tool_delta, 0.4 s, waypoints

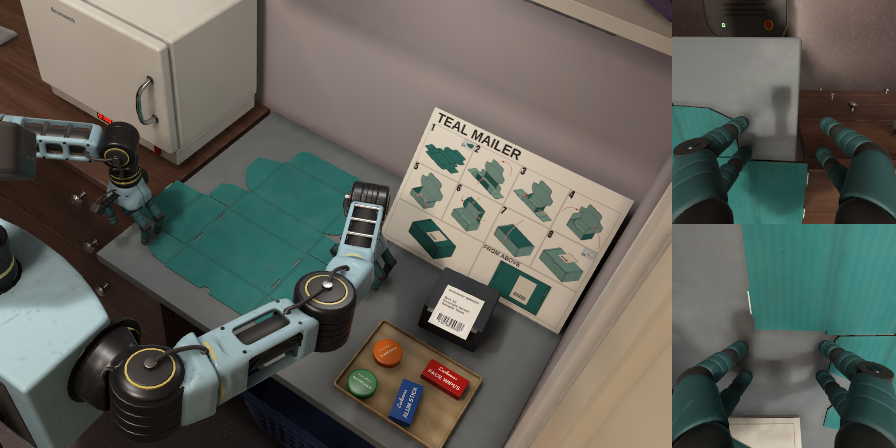R 154 1123 894, 6 99 9, -83 0 56, 72, tips 19 -45 131, 19 44 131, -19 44 131, -19 -44 131. L -323 1126 980, 1 100 -1, -83 1 56, 72, tips 19 44 131, 19 -44 131, -19 -44 131, -19 44 131. Base. Camera 1139, 7 74 67, 100 -9 0

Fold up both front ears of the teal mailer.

R502500517500500500499t500500500i500501500m500500500r500500500 L501501516499500501501t500500500i500500500m500500500r500500500 B500500500
